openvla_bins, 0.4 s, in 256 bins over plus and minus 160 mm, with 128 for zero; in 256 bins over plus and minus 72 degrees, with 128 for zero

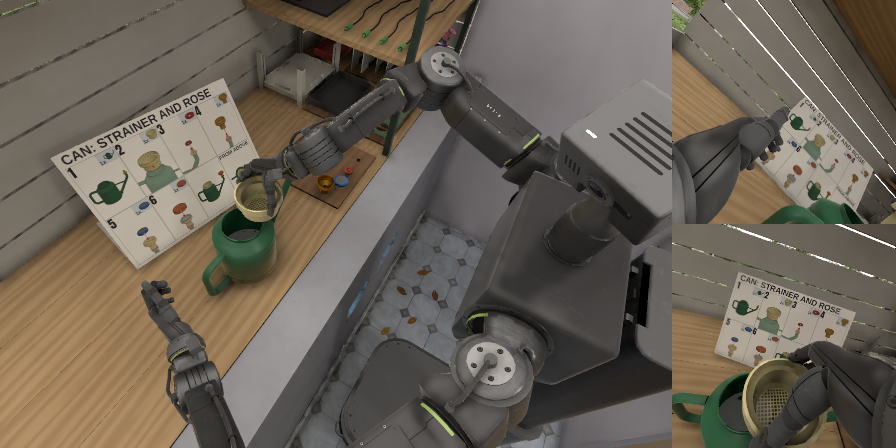R -169 -59 781, -38 73 56, -65 -65 39, 81, tips 13 -16 100, 18 92 103, 3 91 105, -10 89 103, -24 88 85. L -304 114 729, 14 -80 59, 99 16 -1, 0, tips 54 -81 66, 20 -68 88, 4 -71 93, -11 -66 89, -26 -58 76. Base. Camera 834, 9 -58 -81

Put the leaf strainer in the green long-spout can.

107 143 121 127 128 128 252 128 128 128 128 128 128 128 128 128 128 128 128 128 126 129 128 128 128 128 128 128 0 128 128 128 128 128 128 128 128 128 128 128 128 128 128 128 128 128 128
